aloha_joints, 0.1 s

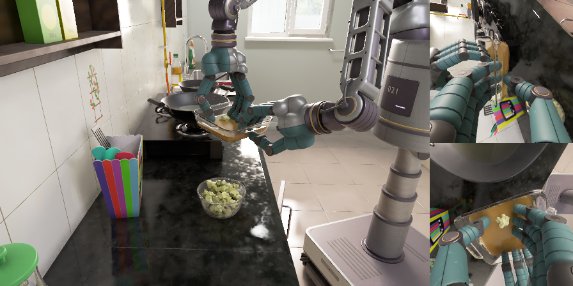R joints 0 73 17 52 139 -65 25, 886 -56 236, -1 0 -100, -100 -4 1, 60, tips 0 -45 232, 37 43 235, 0 43 235, -37 43 235. L joints -8 80 -49 81 -73 -86 30, 828 80 222, 33 -85 -41, -15 38 -91, 4, tips 0 19 230, 37 -13 236, 0 -13 236, -37 -13 235. Torso joints 362. Camera 1226 914 579, -28 -87 -40, -95 30 1
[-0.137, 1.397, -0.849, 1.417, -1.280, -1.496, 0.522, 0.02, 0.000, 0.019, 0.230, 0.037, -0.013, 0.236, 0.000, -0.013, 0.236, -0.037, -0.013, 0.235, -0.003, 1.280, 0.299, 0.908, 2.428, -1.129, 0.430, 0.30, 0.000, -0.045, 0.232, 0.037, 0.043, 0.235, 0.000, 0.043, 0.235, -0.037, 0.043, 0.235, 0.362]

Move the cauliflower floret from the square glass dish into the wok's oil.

[-0.116, 1.402, -0.835, 1.406, -1.272, -1.524, 0.510, 0.00, 0.000, 0.001, 0.225, 0.037, 0.005, 0.227, 0.000, 0.005, 0.227, -0.037, 0.005, 0.226, 0.002, 1.288, 0.297, 0.921, 2.419, -1.105, 0.437, 0.30, 0.000, -0.045, 0.232, 0.037, 0.043, 0.235, 0.000, 0.043, 0.235, -0.037, 0.043, 0.235, 0.363]
